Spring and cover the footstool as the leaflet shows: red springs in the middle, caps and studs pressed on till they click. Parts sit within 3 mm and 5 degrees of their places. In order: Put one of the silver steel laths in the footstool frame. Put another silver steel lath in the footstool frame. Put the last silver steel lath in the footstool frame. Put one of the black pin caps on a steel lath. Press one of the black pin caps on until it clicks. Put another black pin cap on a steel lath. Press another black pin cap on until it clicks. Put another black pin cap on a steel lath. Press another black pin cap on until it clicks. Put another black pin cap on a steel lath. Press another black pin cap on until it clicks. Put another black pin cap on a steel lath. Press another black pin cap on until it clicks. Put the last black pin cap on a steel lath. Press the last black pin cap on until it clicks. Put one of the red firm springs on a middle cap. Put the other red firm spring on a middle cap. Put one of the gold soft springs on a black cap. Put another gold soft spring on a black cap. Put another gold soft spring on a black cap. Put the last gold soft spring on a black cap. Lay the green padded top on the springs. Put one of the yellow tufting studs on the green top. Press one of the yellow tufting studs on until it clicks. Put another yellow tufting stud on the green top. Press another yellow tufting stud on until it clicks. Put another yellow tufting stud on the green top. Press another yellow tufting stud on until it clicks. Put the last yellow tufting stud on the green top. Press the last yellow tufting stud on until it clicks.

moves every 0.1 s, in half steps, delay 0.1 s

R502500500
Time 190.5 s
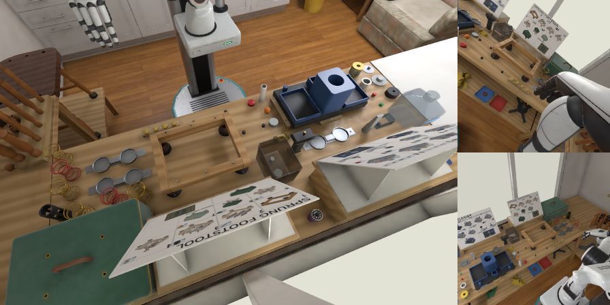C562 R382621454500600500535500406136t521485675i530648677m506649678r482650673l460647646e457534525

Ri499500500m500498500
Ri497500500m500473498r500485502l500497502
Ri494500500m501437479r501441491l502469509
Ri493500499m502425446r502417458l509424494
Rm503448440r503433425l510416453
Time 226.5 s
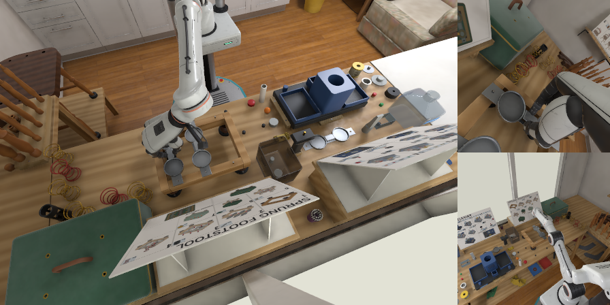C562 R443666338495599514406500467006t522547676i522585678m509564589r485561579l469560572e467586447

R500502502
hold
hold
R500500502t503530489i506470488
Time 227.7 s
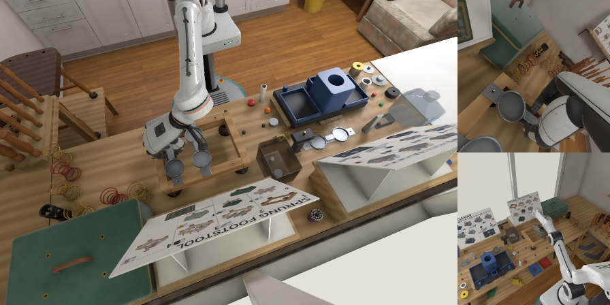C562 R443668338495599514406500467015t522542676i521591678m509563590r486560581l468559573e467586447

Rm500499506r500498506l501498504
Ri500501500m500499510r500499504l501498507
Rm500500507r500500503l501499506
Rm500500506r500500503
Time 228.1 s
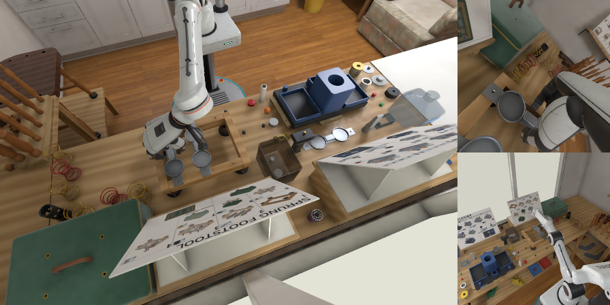C562 R443668338495599514406500467025t522534676i522599678m509561601r486558587l469556581e467586447

Rr500500503
Rm499501502r500500503
Rr500500503
R500494504
R500472502r500499502
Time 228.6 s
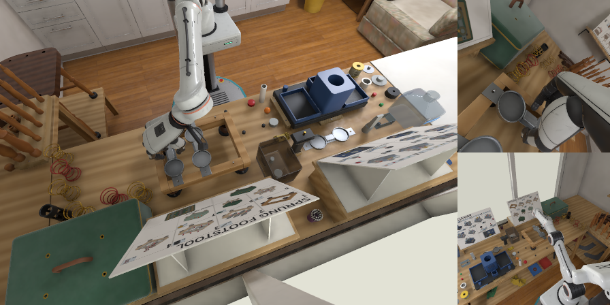C562 R443668338495599514406500467026t522533676i522599678m509562605r486558592l470556584e467586447

R506452503l500500501
R535458509498492500500
R568478516498484500500
R590484520498480500500l501500500
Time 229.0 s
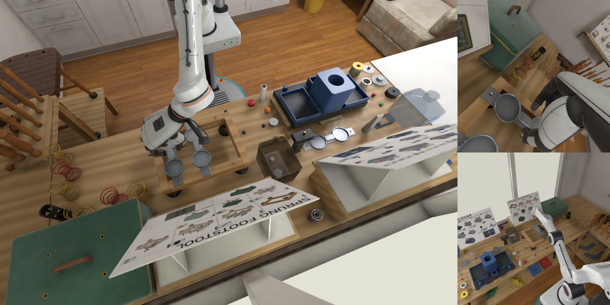C562 R444661339495599514406500466026t522533676i522600678m508562605r486557594l469556585e468582449

R601482523496478498500
R603480523496476496500
R605480522496476496500
R605480522498476496500
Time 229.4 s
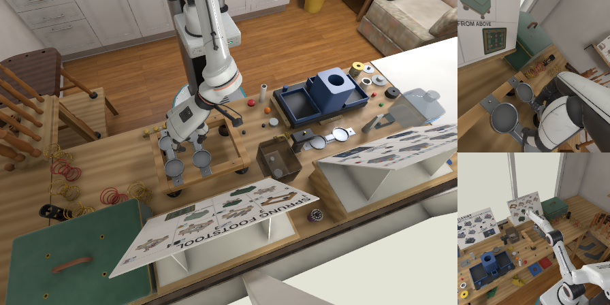C562 R464658342494599510412499452026t522533676i522600678m508562605r486557594l470556585e476571457

R603482523498476496500
R603482523497476494500
R603482523497478494500
R602480521497476494500
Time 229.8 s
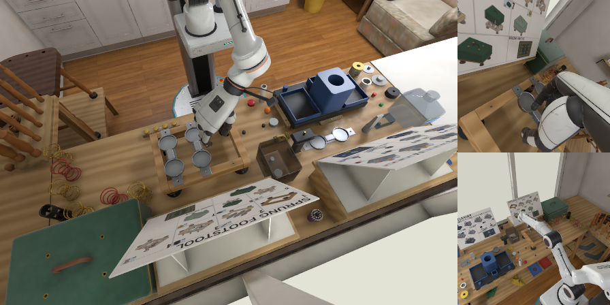C562 R490654347494600506424500435026t522533676i522600678m508562605r486557594l470556585e483565464

R600482521498476496500
R602480521497476494500
R600482521497478494500
R598482521497478494500
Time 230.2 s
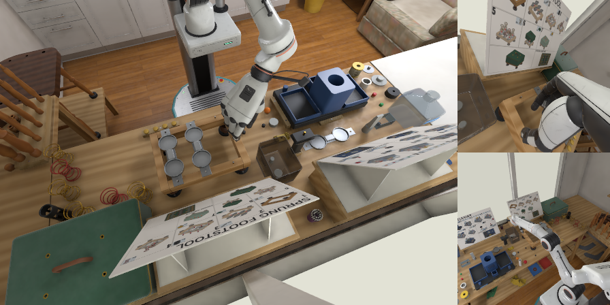C562 R513650352495600503438500422026t522533676i522600678m508562605r486557594l470556585e489562469

R602482521497476494500
R600480519497476494500
R600480519497476492500
R600482521497476492500
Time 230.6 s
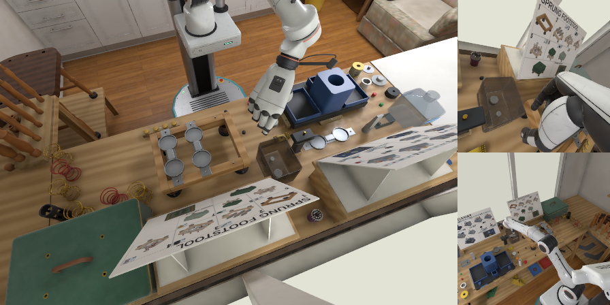C562 R536646356498600501452500412026t522533676i522600678m508562605r486557594l470556585e495562473

R598482521497476494500
R600482519499476494500
R600482519499476494500
R600482519499476492500
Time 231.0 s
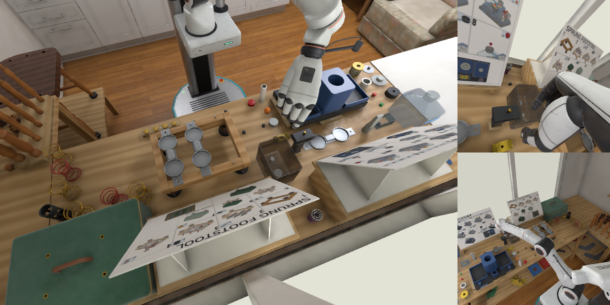C562 R559642360501600500469500405026t522533676i522600678m508562605r486557594l470556585e501564475

R600484519499476492500
R602494519499476492500
R598506519499476492500
R590526516499476492500
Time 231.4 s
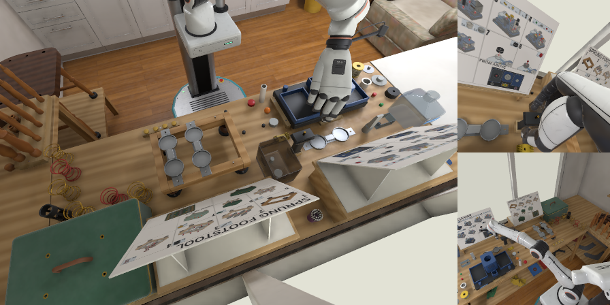C562 R583640365505600500488501401026t522533676i522600678m508562605r486557594l470556585e509570475

R584544514499476492500
R567568512499478492500
R551586509499476492500
R529598505499478492500
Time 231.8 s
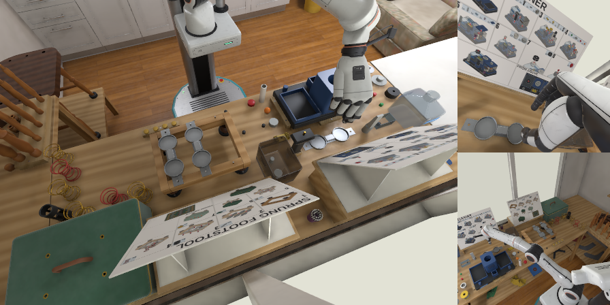C562 R602650368508600501506501400026t522533676i522600678m508562605r486557594l470556585e516580473

R512604503501478492500
R500600500501478490500
R494590499501480492500
R494572499499484494500
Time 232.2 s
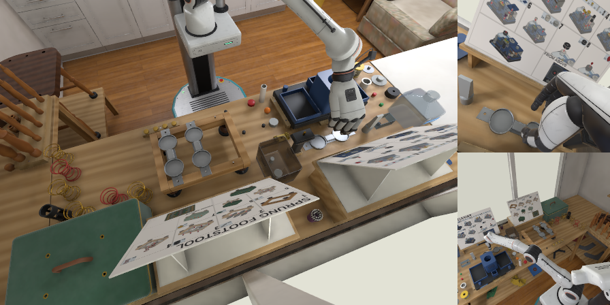C562 R607672369511599504524501403026t522533676i522600678m508562605r486557594l470556585e517585470

R494558499499488494500
R492532497
hold
hold
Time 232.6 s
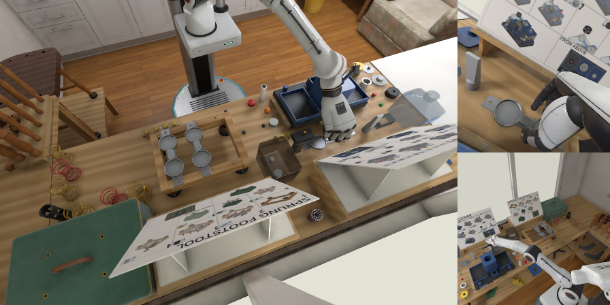C562 R607685369513599505533501406026t522533676i522600678m508562605r486557594l470556585e516588467

R496498500
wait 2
R496498500
hold
R496498500
hold
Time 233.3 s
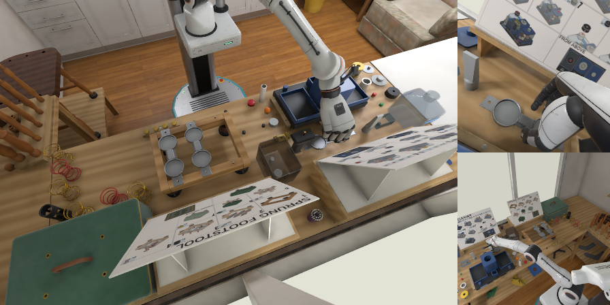C562 R607685369514599505533500405026t522533676i522600678m508562605r486557594l470556585e516588467

hold
R498508500
R500520502500502498500
R500524502
R500518502
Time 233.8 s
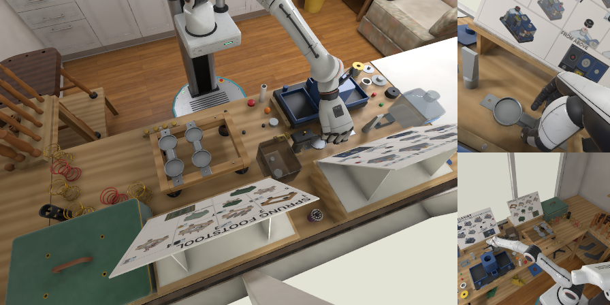C562 R607687369514599505532501405026t522533676i522600678m508562605r486557594l470556585e516589467

R498514500
R498510500
R498504500
hold
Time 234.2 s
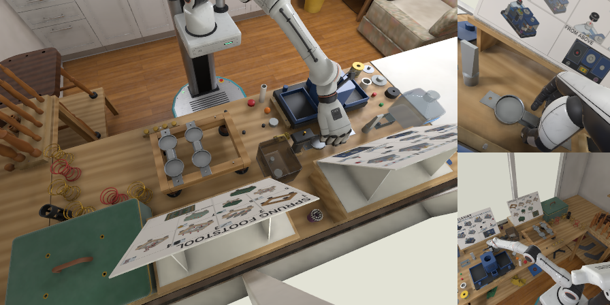C562 R607691369514599505532500405026t522533676i522600678m508562605r486557594l470556585e517591466

hold
Rt500504500i500496500
hold
Rt499504500
Rt499503500i499496500
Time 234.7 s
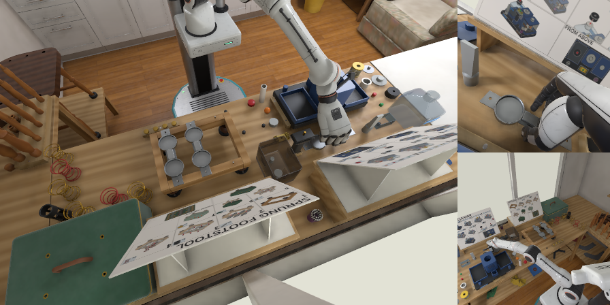C562 R607691369514599505532500405022t522537676i522597678m508562605r486557594l470556585e517591466

Rt499503500i499496500
Rt500503500i499495500
R496498502t500503500i500494500
Rt500503500i500494500
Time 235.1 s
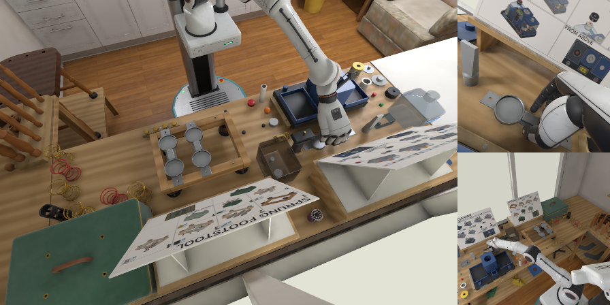C562 R607691369514599505532500405016t521540676i521593678m508562605r486557594l470556585e517591466

Rt500503501i501494500
Rt500503501i501494500
Rt500504500i501493500
Rt500506499i500498499
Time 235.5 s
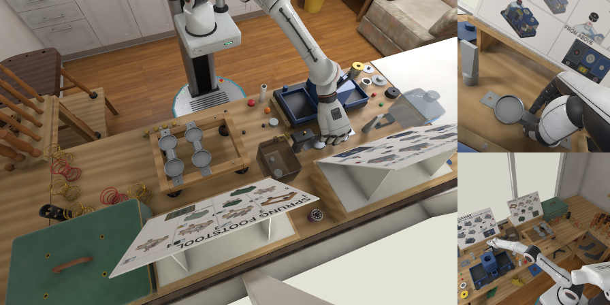C562 R607691369514599505532500405010t521544677i522588679m508562606r486557594l470556585e517591466

Rt500509498i501491497m500500499r500500499
Rt502523493i503476492m500500496r500501496l500500497
Rt504536486i506463485r500500496l501500496
Rt505541483i508460481m500500495r500500496l501501496
R498492502t505542483i508460481m500500496r500500496l501501496
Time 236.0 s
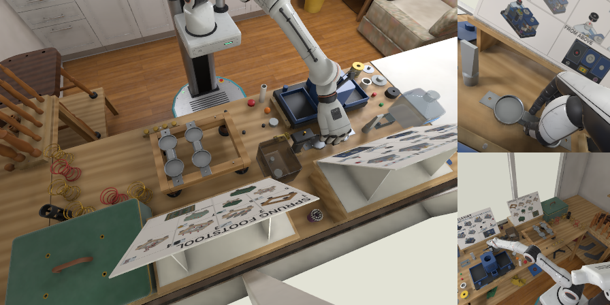C562 R607691369514599505532500405006t521546677i522585678m509563602r486557591l470556582e517591466

R498482502t504541483i507460481m500500496r500500496
R498458500500506500500m500500496r500501496l500501497
R498428500500514500500m500500496r500501496l500501497
R498404500500522500500m500500496r500501496l500501497
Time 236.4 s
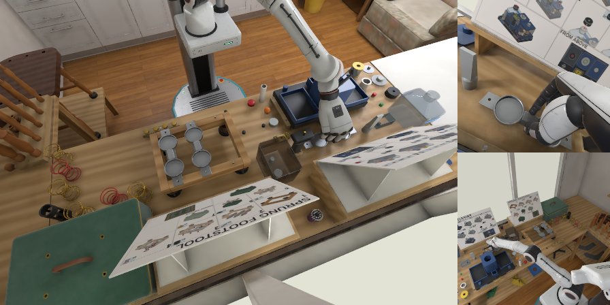C562 R607686369515599505529500404006t521546677i522584678m509563597r486558585l470557577e517589467

R498390500500526502500m500500496r500501496l500501497
R498386500500528502500m500500496l500501497
R498386502500528502500m500501496r499502498l500501498
R494382501500528502500
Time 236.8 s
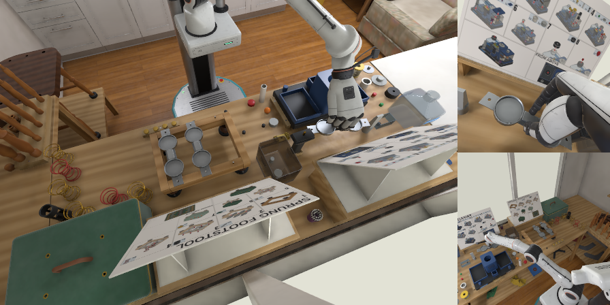C562 R607664369516599502509500400006t521546677i522584678m509563592r486559581l469559573e516582471

R486386499500528502500
R472392499500528502500m500500499r500502499
R449404497500528502500
R427424493500528502500
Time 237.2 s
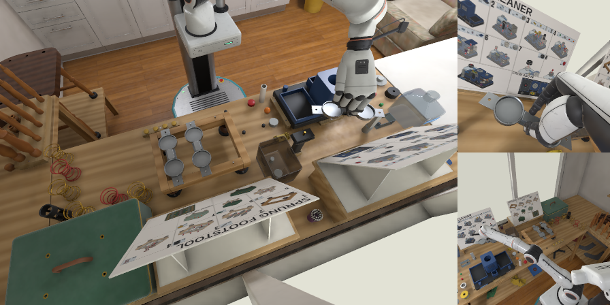C562 R603641368516599498487500401007t521547677i522584678m509564590r486561580l469559573e517579474

R407448491500528502500
R395478490500528502500
R389500490500530502500
R391514490500528502500
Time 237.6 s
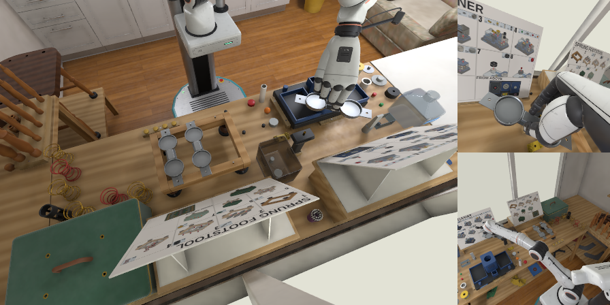C562 R583633366515599495466500406007t521547677i522585678m509564590r486561580l469559572e510569477

R391522490500528502500
R391528490502530502500
R393528490500530502500
R391528490500530502500
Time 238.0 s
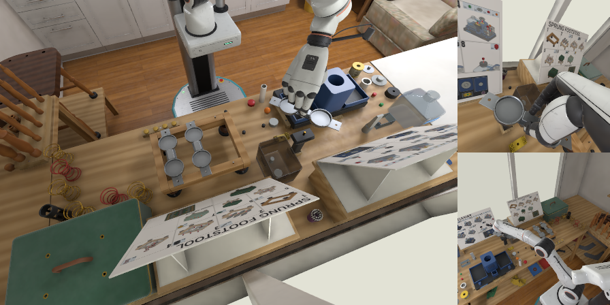C562 R560639363514599492446501416007t521547677i522584678m509564590r486561580l469559572e501561479

R393528490500530502500
R397528489500528504500
R395530492500528504500
R395530492500530502500
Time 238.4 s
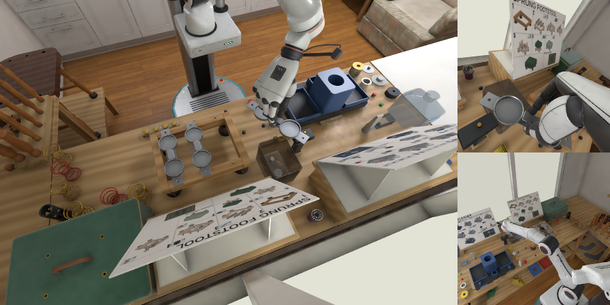C562 R540645361512599489431501427007t521547677i522585678m509564590r486561580l469559572e495557478

R395528490500530502500
R395530490500530502500
R395532490500530502500
R401532491500528502500
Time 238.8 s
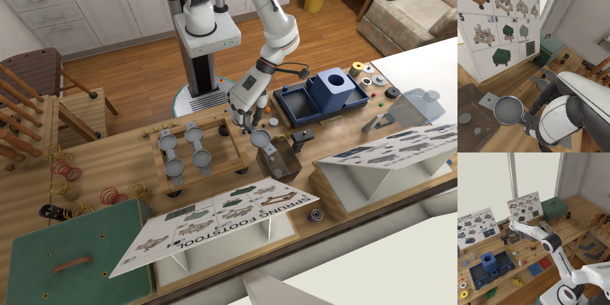C562 R517652358509599487417501445007t520547677i522585678m509564590r486561580l469559572e489557475

R407530493500526502500t507541483
R419528493500522502500
R439526496500518502500
R464518497500512502500
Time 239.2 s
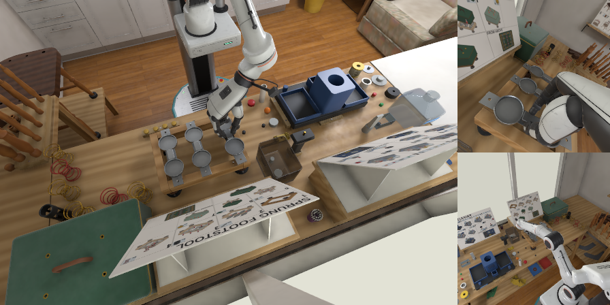C562 R495661355506599486407501463007t521547677i522585678m509564590r486561580l469559572e484559471

R484506499
hold
hold
hold
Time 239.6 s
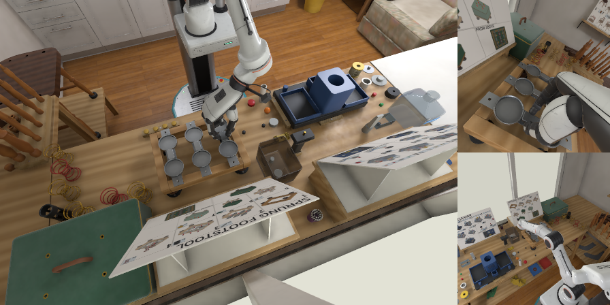C562 R492663355505599486406500467007t521546677i522584678m509564590r486561580l469559572e483560469

hold
hold
R500496502
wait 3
R499500506500502500500
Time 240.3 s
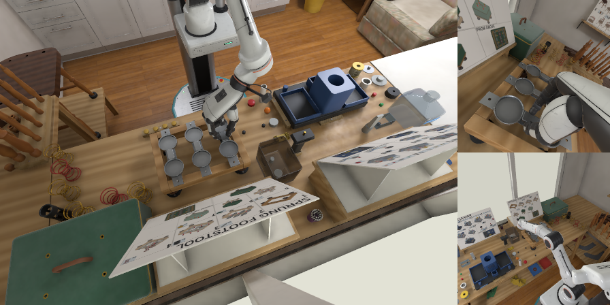C562 R492663355505599486406500467007t521546677i522584678m509564590r486561580l469559572e484560469

R499504510500504500500
R499508508
R498506504
R498506502
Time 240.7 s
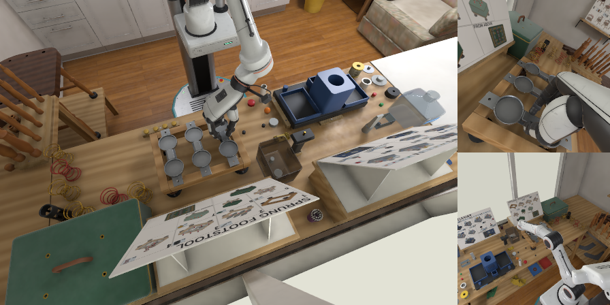C562 R492664356505599486405500468007t521546677i522584678m509564590r486561580l469559572e484560469

R498506502
R498508502
R500508502
R500506502
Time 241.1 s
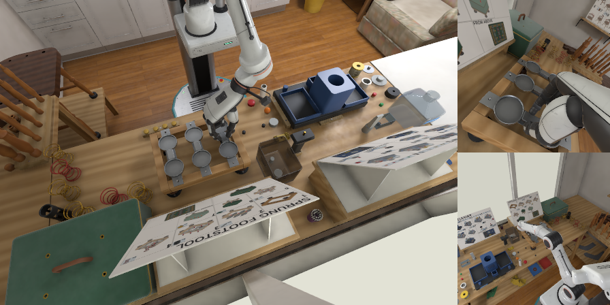C562 R492666356505599486405500468007t521546677i522584678m509564590r486561580l469559572e484561468

R498502502
R498500502
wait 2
Rt503522493i504479493
Rt499500500i500499500
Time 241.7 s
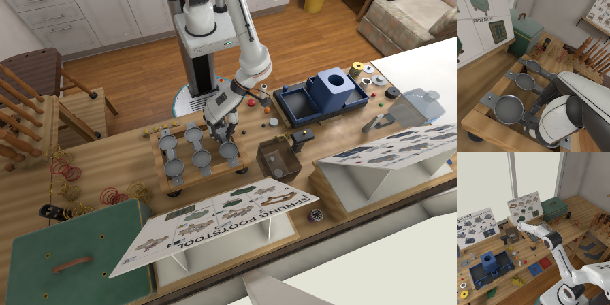C562 R492668356505599486405500468007t521546677i522584678m509564590r486561580l469559572e484561468

Rt500499500i500501500
Rt500499500i499501500
Rt500499499i499501499
Rt500498499i499502499
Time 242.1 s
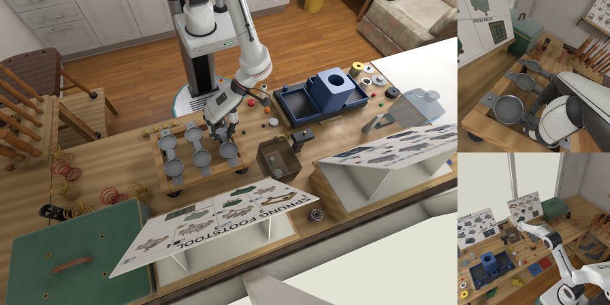C562 R492668356505599486405500468011t521544677i522587679m509564589r486561580l469559572e484561468

Rt500493499i499508499m500497504r500497504l501498503
Rt500489500i499513500m500499505r500496505l501496505
Rt501492500i500510500m500499510r500497509l501498507
Rt500497500i500504500m500501507r500499507l500499505
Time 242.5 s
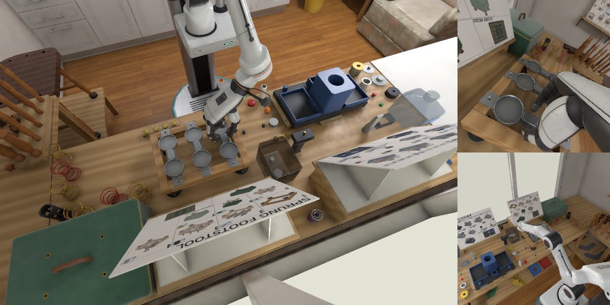C562 R492668356505599486405500468021t521537676i521595678m509562593r486558583l469557576e484561468

Rm500500504r500500506
Rm500500503r500500503l500500502
Rm500500503r500500503l501500502
Rm500500503l501500502
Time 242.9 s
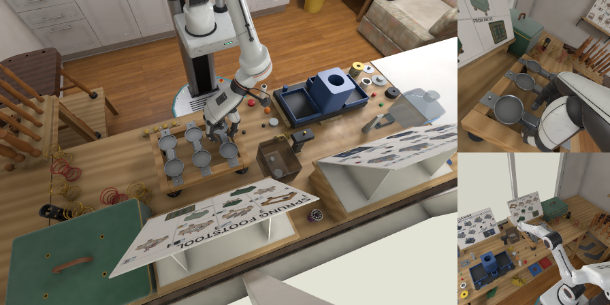C562 R492668356505599486405500468026t521534676i521600678m509562601r486557592l469556581e484561468

Rm500500503r500500502l501500503
hold
R500486502m499500502
R500462500
R498446500m500500501
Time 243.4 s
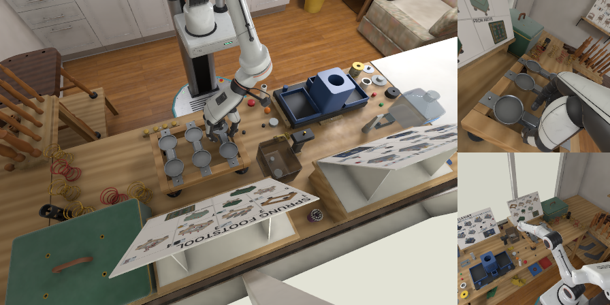C562 R492667356505599486405500468026t521534676i521600678m509562604r486557594l470556585e484561468

R498448502
R498464502
R500482502
hold
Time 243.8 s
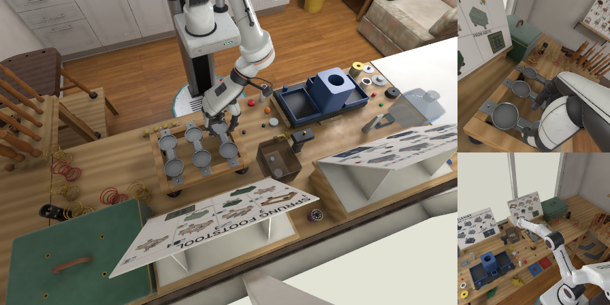C562 R492657356505599485405500468026t521534676i521600678m509562605r486557594l470556585e483558471

R498500500
hold
R498498502
hold
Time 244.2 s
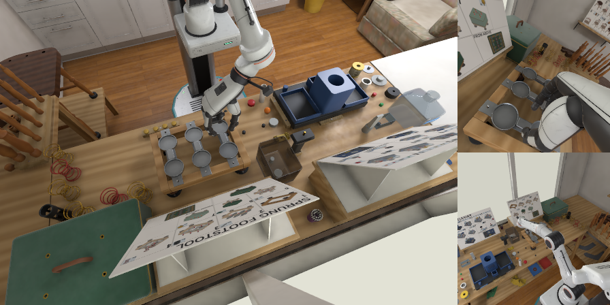C562 R492656356505599486405500468026t521534676i521600678m509562605r486557594l470556585e483558471

Rt500495502i499506502
Rt500480503i499521503
Rt501467502i500537500
Rt501464498i501537496
Rt500471496i501524496
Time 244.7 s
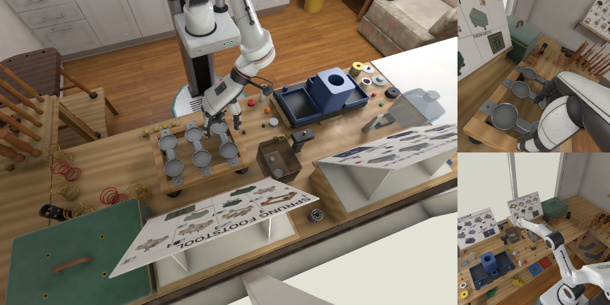C562 R492656356505599486405500468069t522506679i521632680m509562605r486557594l470556585e483558471

hold
Ri500503499
hold
hold
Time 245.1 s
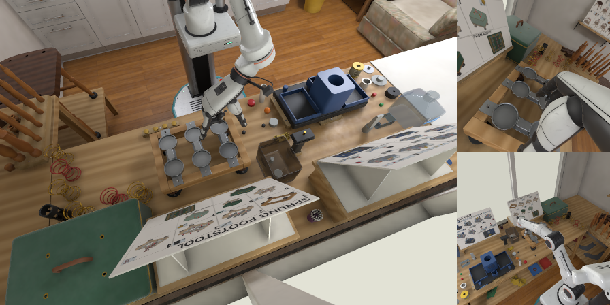C562 R492656356505599486405500468099t521484675i521646677m509562605r486557594l470556585e483558471

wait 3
Rt500510502i500494501
Rt500516502i500488501
Rt500514501i500490500
Rt500510500i500493499
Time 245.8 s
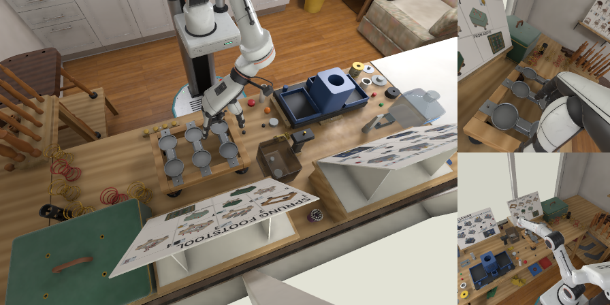C562 R492656356505599486405500468084t521494677i521637679m509562605r486557594l470556585e483558471

Rt500509499i500493499
Rt500510500i500489500
Rt500510500i500489500
Rt500511500i500488500
